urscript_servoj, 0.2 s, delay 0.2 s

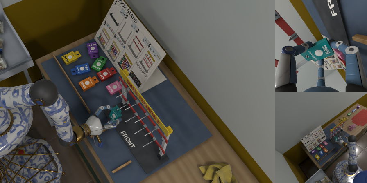R joints 40 50 -8 126 -51 -75 -112, 526 -238 99, 95 5 -30, -20 86 -47, 57, tips 0 -36 147, 31 18 146, -33 19 146. Torso joints 585. Base. Camera 151 -872 1674, 30 38 -87, 84 -54 5
servoj([0.7049, 0.8769, -0.1421, 2.2047, -0.8840, -1.3110, -1.9612])
rq_move(152)
set_thumb([0.000, -0.036, 0.147])
set_index([0.031, 0.018, 0.146])
set_middle([-0.033, 0.019, 0.146])
set_torso([0.585])
set_base([0.000, 0.000, 0.0000])

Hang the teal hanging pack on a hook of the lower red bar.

servoj([0.6755, 0.8961, -0.1217, 2.1521, -0.8440, -1.2735, -1.9441])
rq_move(179)
set_thumb([0.000, -0.032, 0.146])
set_index([0.027, 0.016, 0.145])
set_middle([-0.027, 0.015, 0.145])
